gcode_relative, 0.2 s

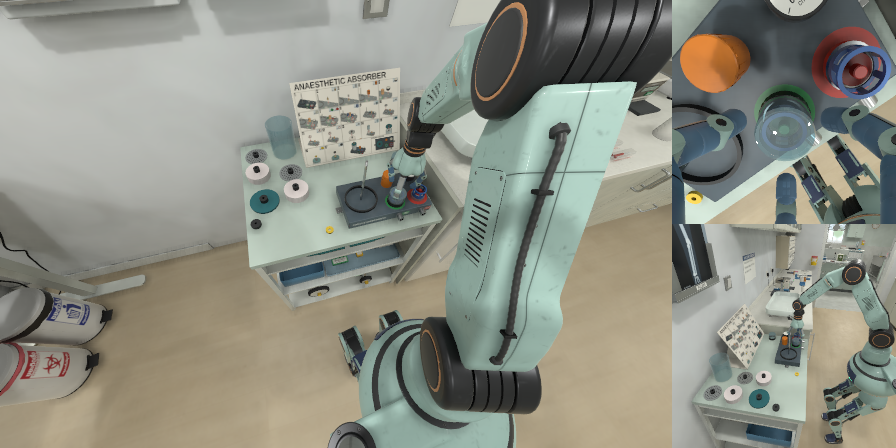R 422 -181 114, 0 0 -100, -97 -24 0, 66, tips 0 -41 146, 37 19 146, -34 22 147. Base. Head -20 59. Camera 37 187 681, 49 -18 -86, -34 -94 0

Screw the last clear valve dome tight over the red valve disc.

G91 G1 X30.5 Y-18.4 Z19.5 A0.2 B0.3 C12.6 S67.5
M100 (middle) -1.2 -0.9 -0.2
